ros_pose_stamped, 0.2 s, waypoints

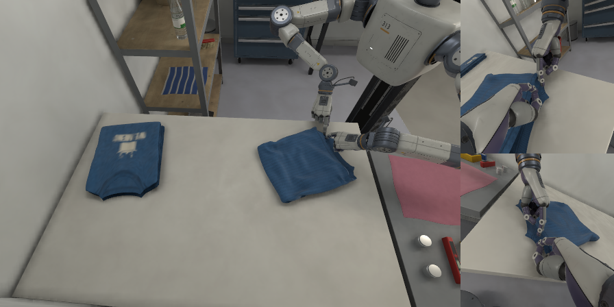R 362 30 807, -13 17 -98, 78 63 0, 0, tips 32 78 94, 29 110 121, 6 41 64, -10 38 59, -22 37 55. L 398 170 816, -18 -10 -98, -48 88 0, 0, tips 33 -78 95, 29 -110 121, 6 -40 64, -10 -38 59, -22 -37 55. Base. Camera 1064 439 1641, -24 -48 -84, -88 48 -2
right_pose: {position: {x: 0.3617, y: 0.0300, z: 0.8070}, orientation: {x: -0.430, y: -0.897, z: -0.048, w: 0.095}}
right_gripper: {position: 0.0000}
right_thumb: {thumb_x: 0.0324, thumb_y: 0.0779, thumb_z: 0.0944}
right_index: {index_x: 0.0290, index_y: 0.1103, index_z: 0.1215}
right_middle: {middle_x: 0.0056, middle_y: 0.0406, middle_z: 0.0642}
right_ring: {ring_x: -0.0098, ring_y: 0.0380, ring_z: 0.0589}
right_little: {little_x: -0.0219, little_y: 0.0370, little_z: 0.0548}
left_pose: {position: {x: 0.3984, y: 0.1702, z: 0.8160}, orientation: {x: 0.245, y: -0.964, z: 0.026, w: 0.102}}
left_gripper: {position: 0.0000}
left_thumb: {thumb_x: 0.0328, thumb_y: -0.0782, thumb_z: 0.0945}
left_index: {index_x: 0.0289, index_y: -0.1101, index_z: 0.1209}
left_middle: {middle_x: 0.0056, middle_y: -0.0401, middle_z: 0.0642}
left_ring: {ring_x: -0.0097, ring_y: -0.0380, ring_z: 0.0589}
left_little: {little_x: -0.0219, little_y: -0.0371, little_z: 0.0545}
base: {forward: 0.0000, left: 0.0000, turn_left: 0.000}

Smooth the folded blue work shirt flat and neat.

right_pose: {position: {x: 0.3615, y: 0.0299, z: 0.8059}, orientation: {x: -0.430, y: -0.897, z: -0.045, w: 0.092}}
right_thumb: {thumb_x: 0.0324, thumb_y: 0.0778, thumb_z: 0.0943}
right_index: {index_x: 0.0290, index_y: 0.1083, index_z: 0.1215}
right_middle: {middle_x: 0.0055, middle_y: 0.0406, middle_z: 0.0641}
right_ring: {ring_x: -0.0098, ring_y: 0.0382, ring_z: 0.0589}
right_little: {little_x: -0.0208, little_y: 0.0372, little_z: 0.0557}
left_pose: {position: {x: 0.3986, y: 0.1701, z: 0.8118}, orientation: {x: 0.245, y: -0.964, z: 0.026, w: 0.102}}
left_thumb: {thumb_x: 0.0328, thumb_y: -0.0784, thumb_z: 0.0943}
left_index: {index_x: 0.0289, index_y: -0.1100, index_z: 0.1209}
left_middle: {middle_x: 0.0056, middle_y: -0.0401, middle_z: 0.0641}
left_ring: {ring_x: -0.0098, ring_y: -0.0371, ring_z: 0.0596}
left_little: {little_x: -0.0218, little_y: -0.0371, little_z: 0.0544}
base: {forward: -0.0005, left: 0.0004, turn_left: 0.000}
